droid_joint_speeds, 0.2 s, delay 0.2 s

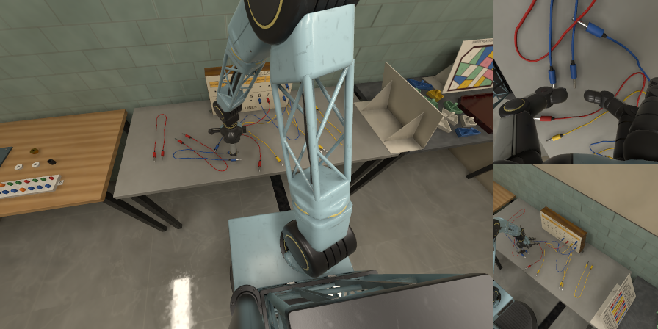R joints -19 25 2 125 -13 26 41, 568 175 61, 10 -5 -99, 99 -12 10, 26, tips 0 -26 158, 30 125 157, 0 24 160, -30 125 157. Torso joints 495. Base. Camera 8 193 781, 52 -8 -85, -14 -99 0

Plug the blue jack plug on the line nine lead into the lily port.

[-0.33, 0.18, -0.31, -0.34, 0.39, 0.35, 1.11, 0.83, 0.000, 0.000, 0.000, 0.000, 0.000, 0.000, 0.000, 0.000, 0.000, 0.000, 0.000, 0.000, 0.000, 0.000, 0.000, 0.00]
